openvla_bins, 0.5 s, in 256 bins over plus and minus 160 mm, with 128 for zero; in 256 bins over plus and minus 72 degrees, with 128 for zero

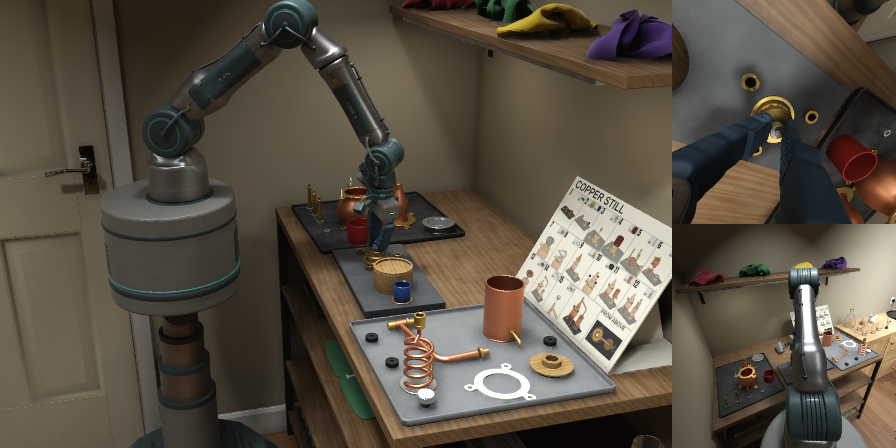R 99 48 1982, -7 84 54, -45 -51 73, 16. Base. Camera 825, -2 -93 -36

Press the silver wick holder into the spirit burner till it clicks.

128 126 128 128 128 128 88 128 128 128
